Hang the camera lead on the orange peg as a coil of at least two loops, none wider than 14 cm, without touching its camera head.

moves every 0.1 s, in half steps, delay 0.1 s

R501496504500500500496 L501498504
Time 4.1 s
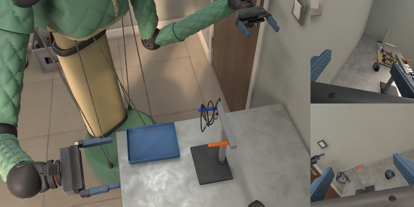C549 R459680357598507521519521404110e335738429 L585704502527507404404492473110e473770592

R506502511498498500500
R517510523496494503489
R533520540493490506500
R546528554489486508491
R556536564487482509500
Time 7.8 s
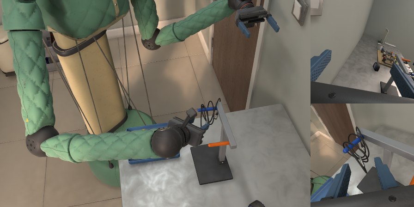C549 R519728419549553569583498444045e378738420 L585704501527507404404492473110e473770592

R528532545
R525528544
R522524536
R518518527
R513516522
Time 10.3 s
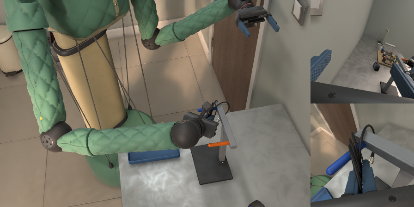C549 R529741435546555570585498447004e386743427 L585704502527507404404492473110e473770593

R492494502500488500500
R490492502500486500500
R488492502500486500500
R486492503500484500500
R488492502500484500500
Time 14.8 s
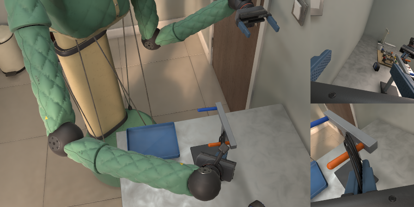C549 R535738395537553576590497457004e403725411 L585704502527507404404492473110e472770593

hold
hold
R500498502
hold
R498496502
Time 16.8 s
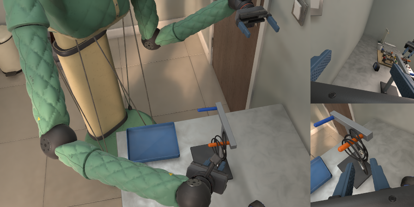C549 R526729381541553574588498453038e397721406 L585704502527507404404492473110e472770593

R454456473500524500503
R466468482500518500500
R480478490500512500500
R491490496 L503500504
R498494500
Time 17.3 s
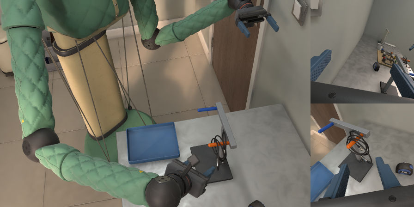C549 R516720374554554565578497437050e383722405 L584704502527507404404492473110e473770593

hold
hold
hold
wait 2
R501496506 L501498504
hold
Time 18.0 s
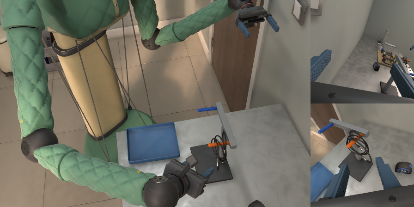C549 R515719373554553565578498437050e383722404 L585704502527507404404492473110e473770593

hold
hold
hold
hold
hold
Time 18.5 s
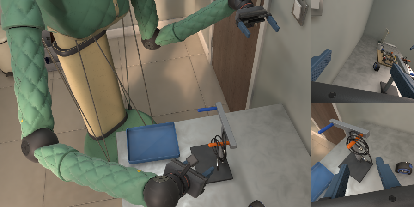C549 R516719374554553565578498437050e383722404 L585704502527507404404492473110e473770593

hold
hold
hold
hold
hold
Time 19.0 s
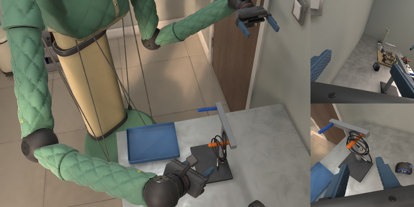C549 R516719374554553565578498437050e383722404 L585704502527507404404492473110e473770593

done
